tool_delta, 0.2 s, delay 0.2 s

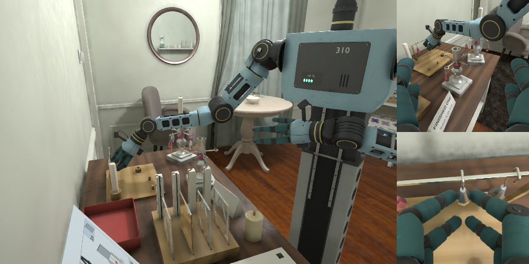R -347 458 905, -65 74 -18, -27 0 96, 14, tips 19 -15 131, 19 16 131, -19 10 129, -19 -9 129. L 219 240 719, -74 17 65, 66 0 75, 112, tips 19 66 131, 19 -66 131, -19 -66 131, -19 66 131. Base. Camera 1306, 0 32 95, 100 0 0

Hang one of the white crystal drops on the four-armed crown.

R508500492499489500486t500504499i500493498m500500500r500500500 L500500500t500500500i500500500m500501500r500500500
